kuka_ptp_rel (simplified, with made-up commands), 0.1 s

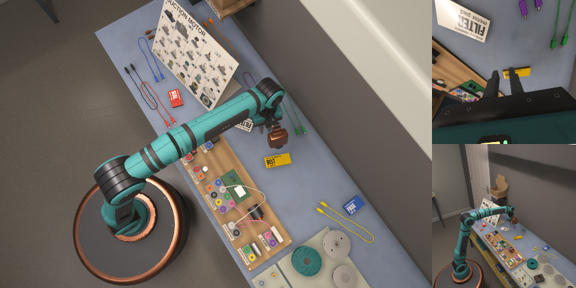R joints 22 15 87 -17 84 110, 707 -334 119, -19 -23 -95, 77 -63 0, 22. Base. Camera 328 -370 1268, 18 14 -97, 57 -82 -1

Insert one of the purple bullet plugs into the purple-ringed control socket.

PTP_REL {A1 -1.62, A2 1.89, A3 -1.53, A4 -2.89, A5 -0.07, A6 -1.76}
